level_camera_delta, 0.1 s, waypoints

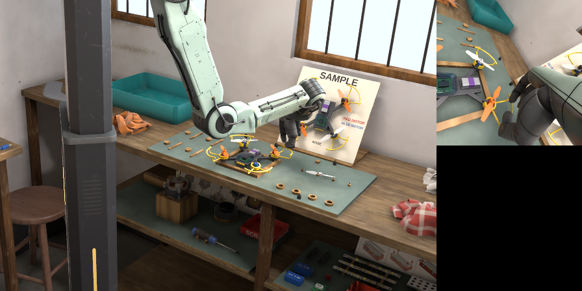R 272 757 1794, 1 100 2, -15 -2 99, 10, tips 22 35 129, 23 77 131, 8 52 89, -13 49 79. Base. Camera 838, 2 40 92, 100 -6 0

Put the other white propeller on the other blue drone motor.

R610510440499503500501t500500500i501500500m500500499r500500500 B500500500
